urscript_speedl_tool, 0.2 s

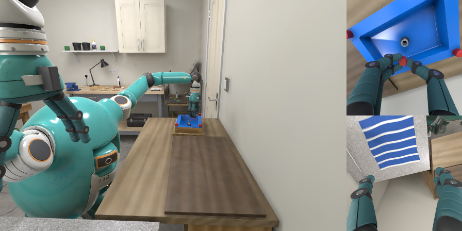R -198 144 260, 0 100 0, 25 0 97, 126, tips 0 -75 146, 12 74 147, -12 74 147. L 130 356 1128, -1 100 -3, 54 3 84, 6, tips 0 12 145, 12 -12 146, -12 -10 146. Base. Camera 454, 0 30 95, 100 0 0

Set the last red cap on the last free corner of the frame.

speedl(in_tool([0.000, 0.000, 0.000, 0.00, 0.00, 0.00]), a=5) # right
rq_move(0) # right
set_thumb([0.000, 0.000, 0.000]) # right
set_index([0.000, 0.000, 0.000]) # right
set_middle([0.000, 0.000, 0.000]) # right
speedl(in_tool([0.202, 0.115, -0.004, 0.01, 0.01, 0.00]), a=5) # left
rq_move(255) # left
set_thumb([0.000, 0.000, 0.000]) # left
set_index([0.000, 0.000, 0.000]) # left
set_middle([0.000, 0.000, 0.000]) # left
set_base([0.000, 0.000, 0.00])
